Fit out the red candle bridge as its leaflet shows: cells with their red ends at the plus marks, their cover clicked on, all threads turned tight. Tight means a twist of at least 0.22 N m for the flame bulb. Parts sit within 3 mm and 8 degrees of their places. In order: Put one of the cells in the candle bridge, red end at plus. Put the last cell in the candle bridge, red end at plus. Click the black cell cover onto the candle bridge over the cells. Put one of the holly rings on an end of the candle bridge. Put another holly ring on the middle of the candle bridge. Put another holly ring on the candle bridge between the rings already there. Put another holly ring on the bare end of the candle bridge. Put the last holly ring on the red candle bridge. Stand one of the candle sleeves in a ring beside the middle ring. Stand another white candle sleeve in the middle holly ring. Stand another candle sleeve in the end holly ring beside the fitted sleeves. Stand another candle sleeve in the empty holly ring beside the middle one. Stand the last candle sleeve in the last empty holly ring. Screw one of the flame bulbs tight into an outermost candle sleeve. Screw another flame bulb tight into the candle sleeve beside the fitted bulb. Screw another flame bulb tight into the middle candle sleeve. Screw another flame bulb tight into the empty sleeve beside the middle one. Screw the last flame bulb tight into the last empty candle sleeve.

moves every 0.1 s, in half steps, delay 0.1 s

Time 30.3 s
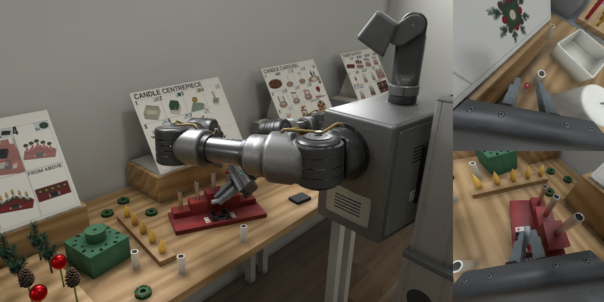C521 R492644522427568495468472591013e582602576 L500645594523571567595500467034e467584489

hold
hold
hold
R500516500
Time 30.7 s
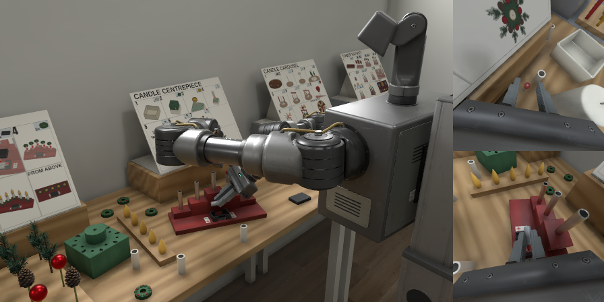C521 R492645522427568495468472591013e582602576 L500645594523571567595500467034e467584489

R500530500
R500536502
R500532500
R502524500
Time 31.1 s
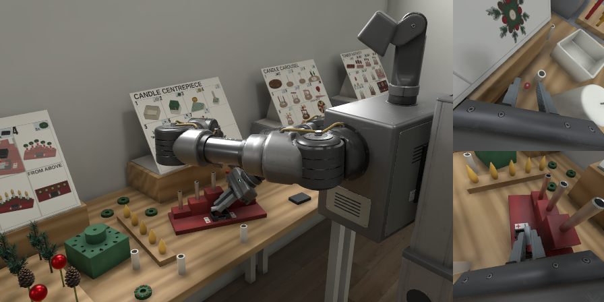C521 R492650523427568495468472590013e583606575 L500645594523571567595500467034e467584489

R502516500
R500508500
R500504500500502500510
R500502500500502500507
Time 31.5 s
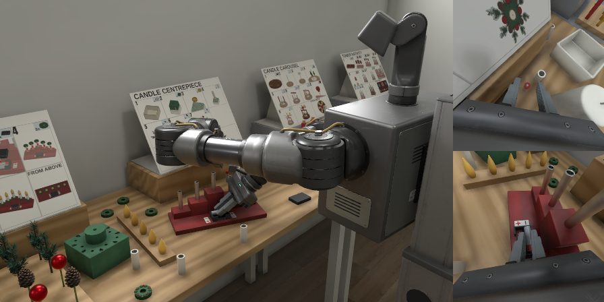C521 R492653523427568495468472590013e584608575 L500645594523571567595500467034e467584489

hold
hold
hold
hold
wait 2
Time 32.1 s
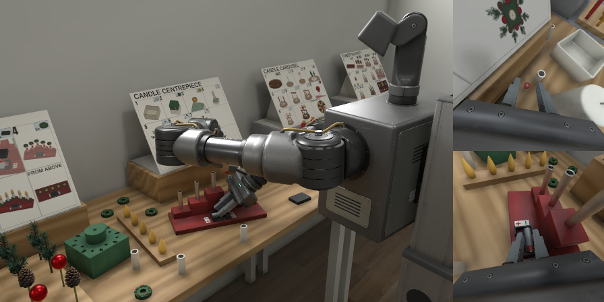C521 R492653523427568495469472591019e584608575 L500645594523571567595500467034e467584489

R500482500 L500518500
R502456498e488466502 L500536500
R504420499500498500500 L500552498
R508396501502496498500 L500552498
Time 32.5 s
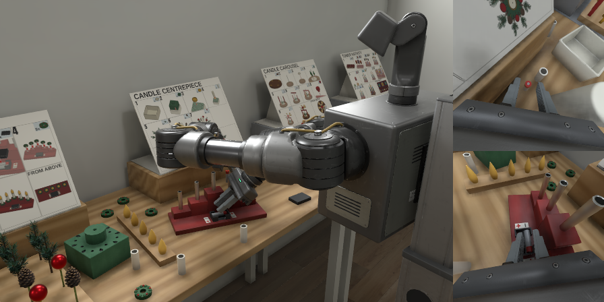C521 R492645522427568495468472591020e583603576 L500651594523571567595500467034e468587489

R518388513507494495500 L500542498
R529390524513488492510e491380521 L500526500500498500466
R544406545520482487500e511348536
R558422563525476481500e532340543 L502504500500500500500
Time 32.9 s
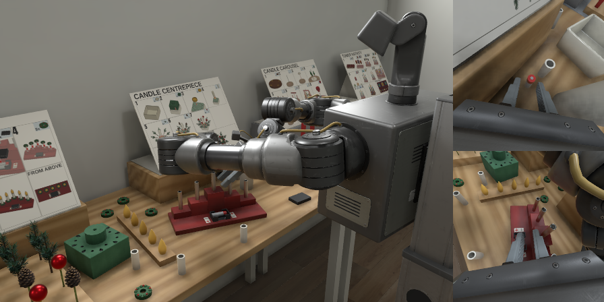C521 R496626526429570495462468587024e580588578 L500657594523571567595500468034e469591489

R570446579527470478500e556358548
R575464585528466476500e566390548
R578484592528462474500e568428546
R578496592528460474500e567454544
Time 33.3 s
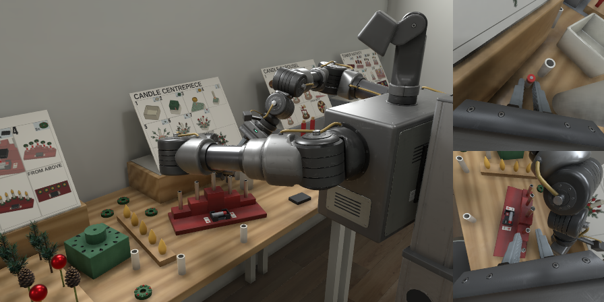C521 R512616543443582496437460567030e593558589 L500657594523571567595500468013e469591489

R580508594526458473500e569452538
R580516594524458475500e568456534
R580522594522458475500
R580524594520456475500
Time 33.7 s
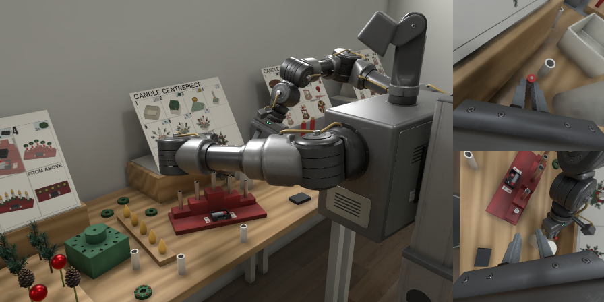C521 R526618559457590497417462542030e604551595 L500657594523571567595500468013e469591489

R578526594518456474500e553476522 L500500500
R578526594518456474500e549466513
R578524592516456476500e543472510
R578524590512456475500e537486511
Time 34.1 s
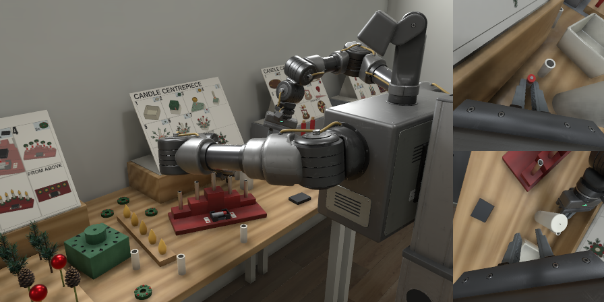C521 R544624580477597498403477506030e617546600 L500657594523571567595500468013e469591489

R578526592510454475500e531488508
R576530592508454475500e520478499
R569536585507460477500e510484497
R559542569505466480500
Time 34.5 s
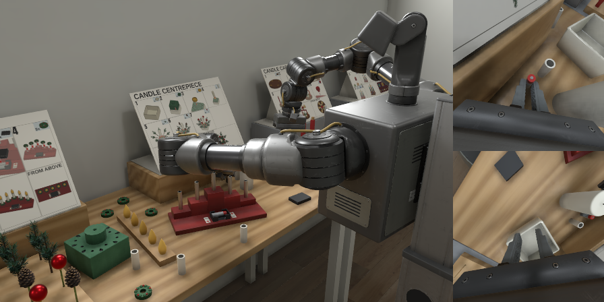C521 R557629596492600499403492478030e622544601 L500657594523571567595500468013e469591489

R537540542504478486500
R519534521501488494500
hold
R500506500
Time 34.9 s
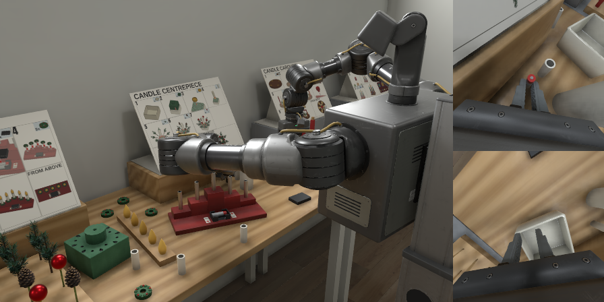C521 R564636604500600499406499465030e622546602 L500657594523571567595500468013e469591489

hold
hold
hold
hold
L500478500
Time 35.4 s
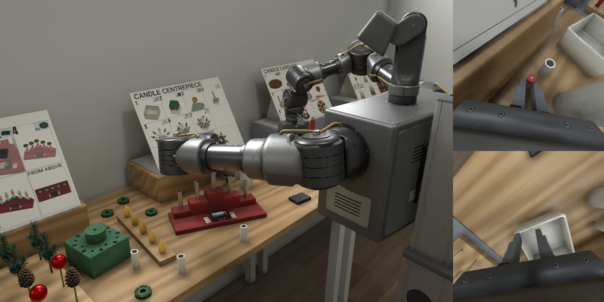C521 R564637604499600500406499465030e622546602 L500657594523571567595500468013e469591489

L500454498500498498500
L500420486497492492500
L500400472491486480500
L499398449483476465500e475438464
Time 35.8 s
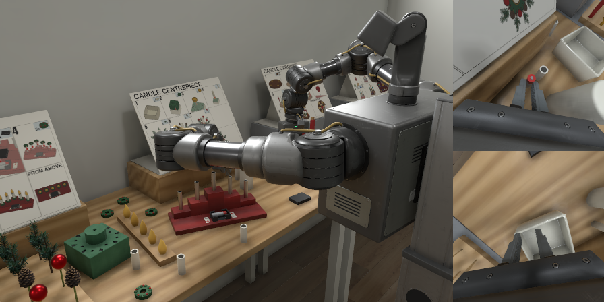C521 R564637604499600499406499465030e622546602 L500646592523571567596496471013e467587488

L498410431476466452500
L497426419471458445500
L496440415468456443500
L496454415466454443500
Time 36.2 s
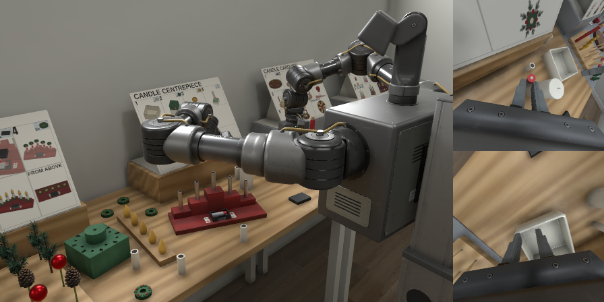C521 R564636604499600500406499465030e622546602 L500628576532573561591458503013e460576475

L498460415463454444500
L498468415461454446500
L498470415461454446500
L498476413459454446500
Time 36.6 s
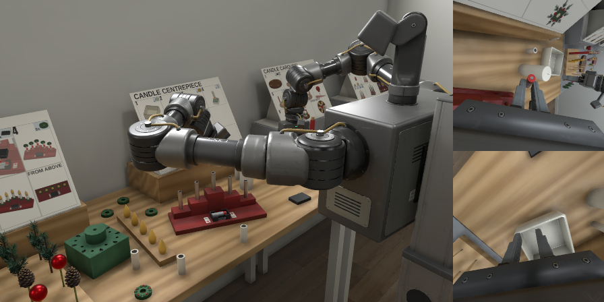C521 R564637604499600499406499465030e622546602 L499621559541574554563435542013e456575462

L498480413459456448500
L496486413455454449500
L496492415454454451500e491498434
L498504415452456453500
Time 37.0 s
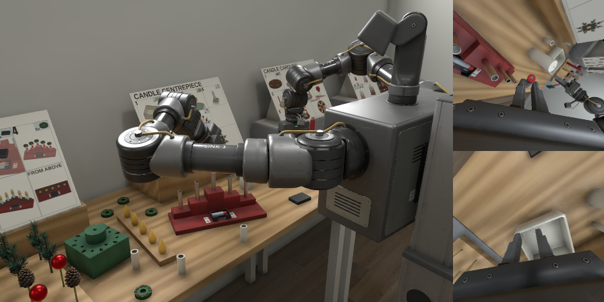C521 R564636604499600499406499465030e622546602 L498617542550573547521437575013e454576449

L498516415452456455500
L498540415450456456500
L497560421453460459500
L497586437462468468500
